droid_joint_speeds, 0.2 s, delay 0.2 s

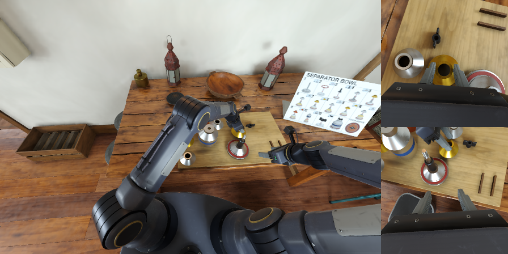R joints 53 8 25 130 19 17 101, 384 -300 162, 45 25 -86, 48 -88 0, 60. L joints -36 79 -13 57 33 33 116, 582 -222 62, 18 -52 -83, -95 -33 0, 41. Torso joints 515. Base. Camera 46 7 755, 59 7 -81, 12 -99 0

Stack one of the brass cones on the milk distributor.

[0.00, 0.00, 0.00, 0.00, 0.00, 0.00, 0.00, 0.45, -0.18, -0.40, -0.11, 0.14, -0.08, 0.29, 0.16, 0.76, 0.000, 0.000, 0.000, 0.00]
